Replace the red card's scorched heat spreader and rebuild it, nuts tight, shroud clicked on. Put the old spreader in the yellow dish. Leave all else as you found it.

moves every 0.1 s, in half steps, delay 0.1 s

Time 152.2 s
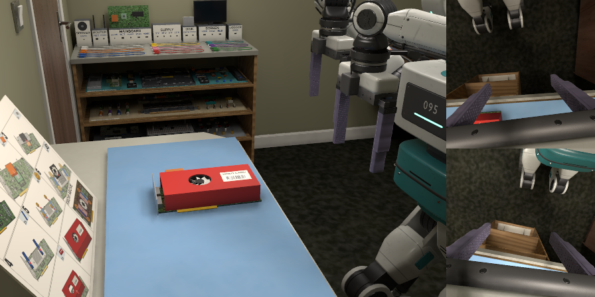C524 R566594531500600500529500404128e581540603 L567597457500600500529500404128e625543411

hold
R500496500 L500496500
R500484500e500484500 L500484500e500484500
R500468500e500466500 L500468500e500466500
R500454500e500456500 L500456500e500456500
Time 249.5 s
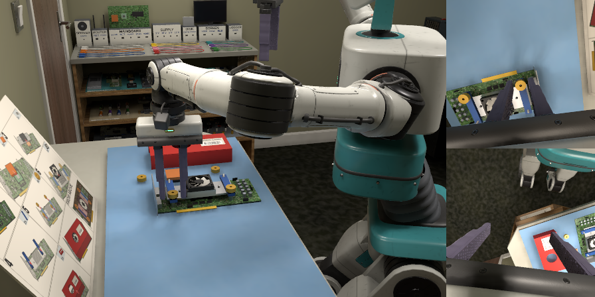C524 R531569558500600500474500403128e581515612 L474624463500600500400500508032e513551400

L499500498500610500500
L500500500500610500500e500502500
L500500500500610500500
L501500502500610500500
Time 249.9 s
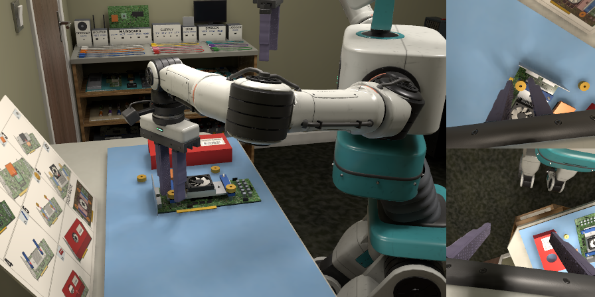C524 R531569558500600500474500403128e581515612 L473624463500600500439500579032e513552400

L500500500500610500500
L500500500500612500500e501502497
L500500500501612502500
L500500500500610500500
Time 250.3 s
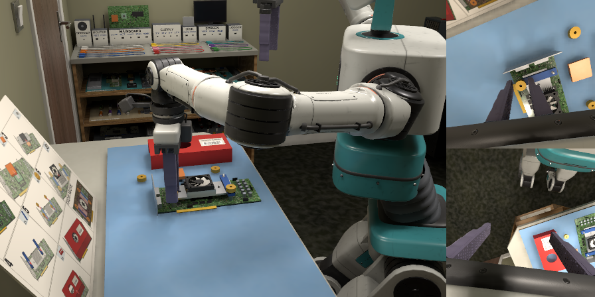C524 R531569558500600500474500403128e581515612 L473624463500600500520500598032e513553399

L500500500500610500500
L500500500500610500500e500500500
L500500500500610500500
L500500500500610500500
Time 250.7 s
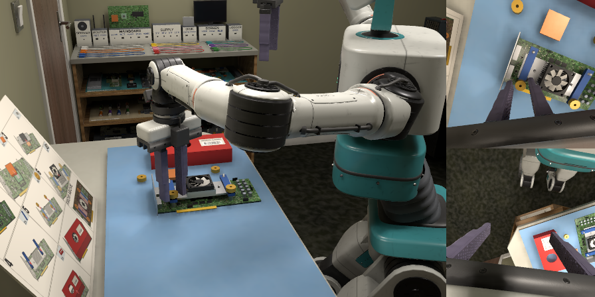C524 R531569558500600500474500403128e581515612 L473624463500600500586500550032e513554399

L500502500500610500500
L500500500500610500500
L500500500500610500500e500500500
L500500500500610500500
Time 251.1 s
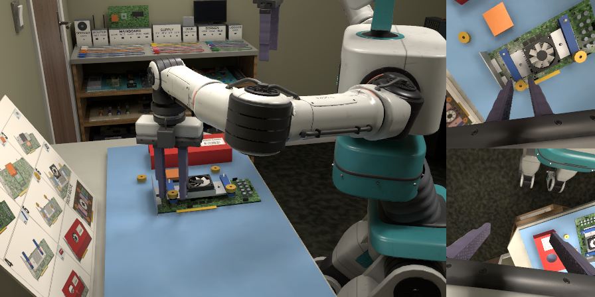C524 R531569558500600500474500403128e581515612 L474624463500600500595500469032e513556399

L500500500500610500500
L499500498499610498500
L498500501500612500500e500500500
L501500502500612500500
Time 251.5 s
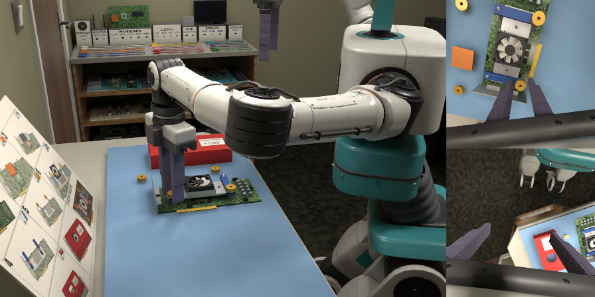C524 R531569558500600500474500403128e581515612 L473624463500600500540500408032e513557399

L502500499498610501500
L500500500498610501500
L500500500500602500480
L500500500500564500500
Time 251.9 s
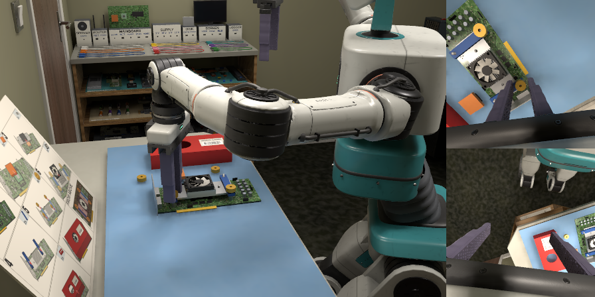C524 R531569558500600500474500403128e581515612 L474624463500600500458500409032e512558399

hold
hold
L498500501500500500500
hold
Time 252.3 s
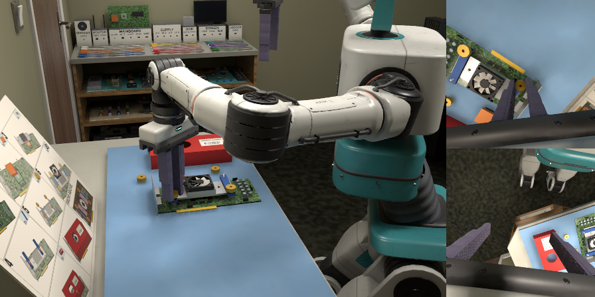C524 R531569558500600500474500403128e581515612 L474624463500600500442500418020e512558399

hold
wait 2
L498500501500452500500e502488499
L498500501500406500500
L498500501500390500500
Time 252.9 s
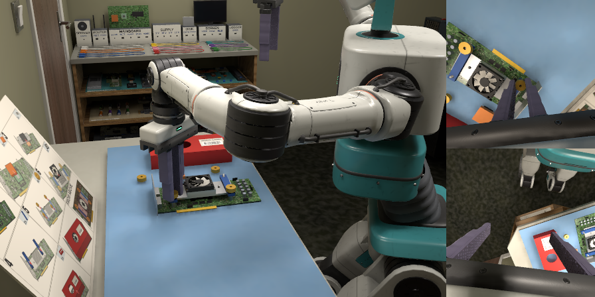C524 R531569558500600500474500403128e581515612 L474624463500600500463500407020e512557399

L498500501500388500500
L498500501500388500500
L500500500500388500500e502492499
L500500500500388500500
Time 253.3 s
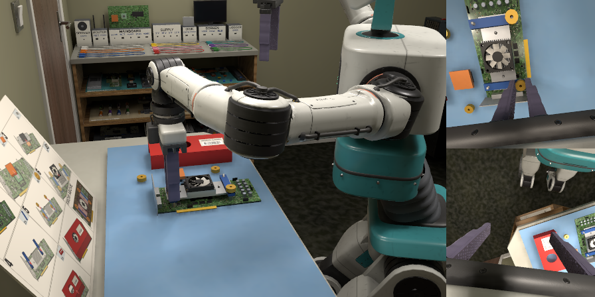C524 R531569558500600500474500403128e581515612 L474624463500600500545500411020e512556399

L500500500500388500500
L500500500500388500500
L500500500500390500500e502492499
L500500500500390500500
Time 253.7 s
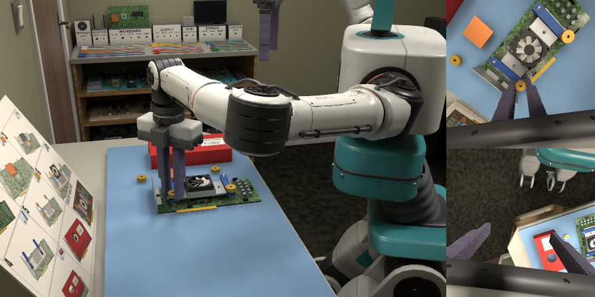C524 R531569558500600500474500403128e581515612 L474624463500600500597500475020e513555399

L500500500500390500500
L500500500500390500500
L500500500500390500500e501490502
L500500500500388500500
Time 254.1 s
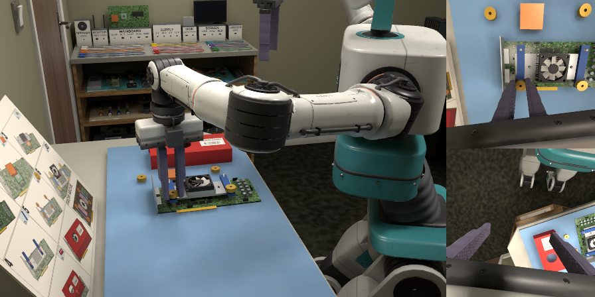C524 R531569558500600500474500403128e581515612 L473624463500600500583500556020e513554399

L500500500500388500500
L500500500500390500500
L500500500500390500500
L500500500500390500500e501490502
